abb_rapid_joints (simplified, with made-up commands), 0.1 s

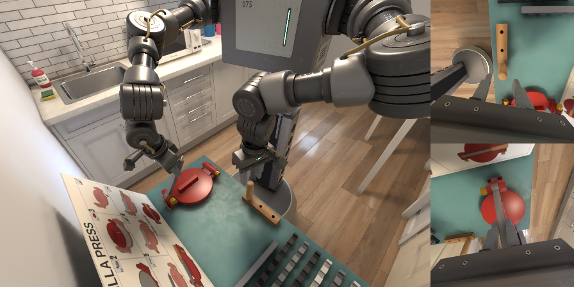R joints 90 -5 -118 50 -74 31 -25, 567 -54 142, -25 4 -97, -14 -99 0, 16. L joints 91 21 -113 113 -68 -8 65, 443 154 132, 0 0 -100, 91 -42 0, 44. Torso joints 884. Base. Camera 796 328 627, -56 -49 -67, -61 79 -7
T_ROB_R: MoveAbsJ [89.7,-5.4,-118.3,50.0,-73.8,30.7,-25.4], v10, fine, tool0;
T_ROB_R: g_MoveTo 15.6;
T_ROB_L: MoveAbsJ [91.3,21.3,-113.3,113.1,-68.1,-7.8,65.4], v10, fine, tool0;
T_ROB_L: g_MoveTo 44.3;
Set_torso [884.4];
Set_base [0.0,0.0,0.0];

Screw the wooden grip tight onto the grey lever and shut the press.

T_ROB_R: MoveAbsJ [89.8,-5.3,-118.2,50.2,-73.8,30.4,-25.2], v10, fine, tool0;
T_ROB_R: g_MoveTo 0.3;
T_ROB_L: MoveAbsJ [91.1,21.3,-113.4,112.9,-68.0,-7.9,65.3], v10, fine, tool0;
Set_base [0.1,0.0,0.0];
